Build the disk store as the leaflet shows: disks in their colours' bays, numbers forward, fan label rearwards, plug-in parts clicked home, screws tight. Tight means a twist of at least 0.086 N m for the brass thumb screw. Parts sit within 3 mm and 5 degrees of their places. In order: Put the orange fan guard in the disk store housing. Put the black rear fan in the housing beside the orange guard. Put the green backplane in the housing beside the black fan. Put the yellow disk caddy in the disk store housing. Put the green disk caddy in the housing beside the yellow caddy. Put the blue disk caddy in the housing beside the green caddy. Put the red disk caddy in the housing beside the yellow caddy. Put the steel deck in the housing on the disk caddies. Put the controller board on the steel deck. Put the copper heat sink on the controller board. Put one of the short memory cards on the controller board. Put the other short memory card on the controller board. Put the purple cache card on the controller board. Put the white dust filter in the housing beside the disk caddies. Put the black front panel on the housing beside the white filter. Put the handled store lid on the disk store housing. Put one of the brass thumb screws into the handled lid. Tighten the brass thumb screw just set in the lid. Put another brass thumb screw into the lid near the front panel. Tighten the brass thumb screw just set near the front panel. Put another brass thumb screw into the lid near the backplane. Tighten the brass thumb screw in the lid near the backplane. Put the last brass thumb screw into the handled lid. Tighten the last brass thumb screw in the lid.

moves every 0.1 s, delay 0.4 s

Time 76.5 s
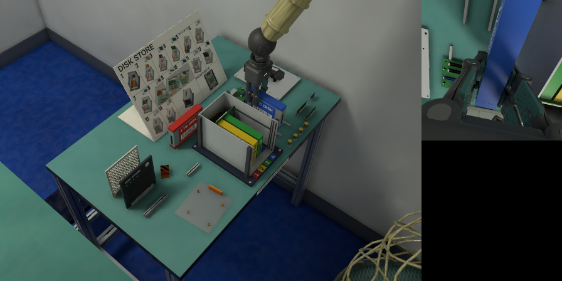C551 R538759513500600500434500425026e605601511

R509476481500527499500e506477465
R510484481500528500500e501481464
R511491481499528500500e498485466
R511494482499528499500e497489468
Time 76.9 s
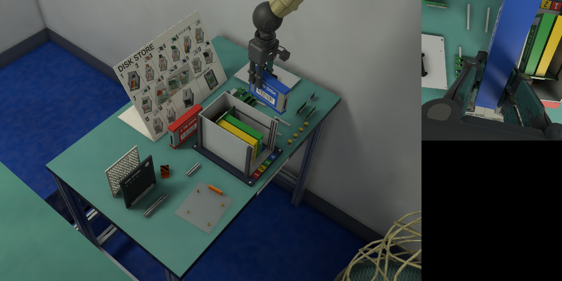C551 R539737510500600500423500436026e618588505

R511496482499528499500e497491469
R511497481499528500500e497492469
R511498481499528500500
R511497481499528500500
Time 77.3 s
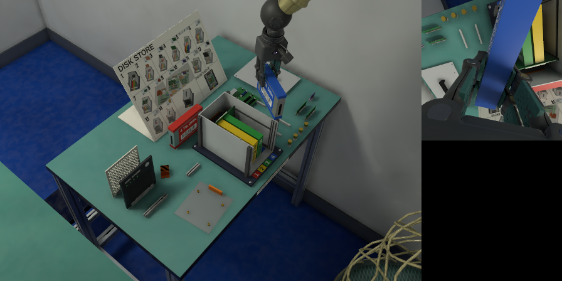C551 R543730502499600500403499474026e619579490

R511498481499528500500
R510498482499528500500
R510497482499528500500
R511497481499528500500
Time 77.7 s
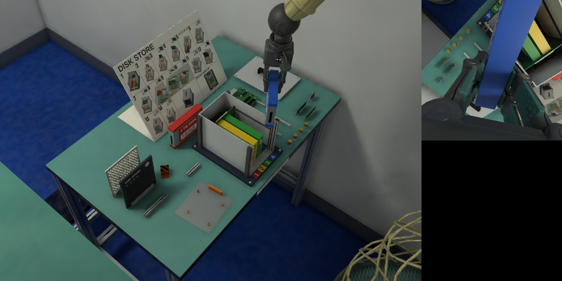C551 R547730495499600501401499512026e617575474

R511498481499528500500e499498467
R510498482499528500500e500498467
R510497482499528501500e501499468
R511497481499528501500e503500468
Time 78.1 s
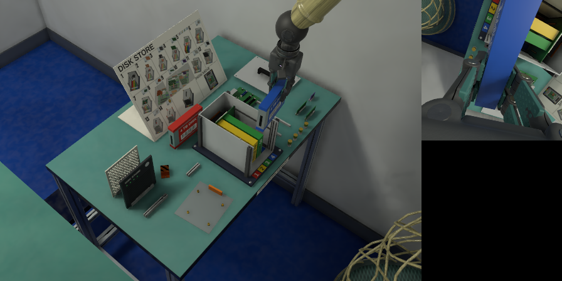C551 R552730486499600501418499557026e616573460

R511498481499528500500
R511498481499528500500
R511498482500528501500
R510498482500528501500
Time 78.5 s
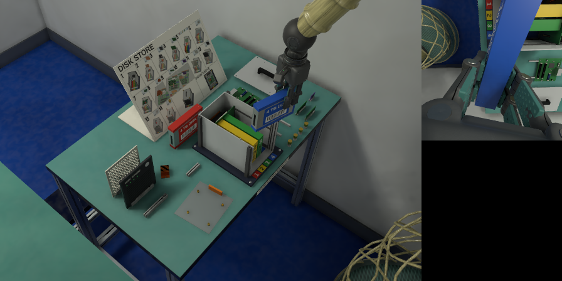C551 R556730479500600501446499584026e615572444

R511497481499527501500
R510497481499527501500e509500481
R511498482500528501500e512497494
R511501483500528501500e511496500
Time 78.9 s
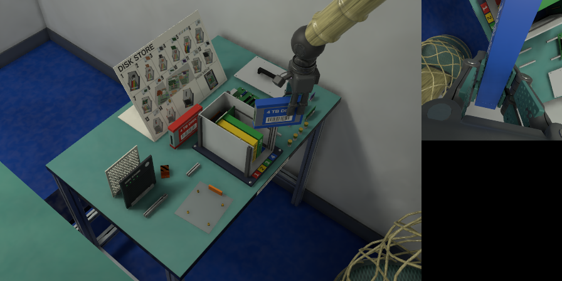C551 R561730471500600501492499600026e616573429

R510508483499527501500e502500501
R509519484499523501500e490504506
R504534490500514501500e473512520
R501546498e459520533
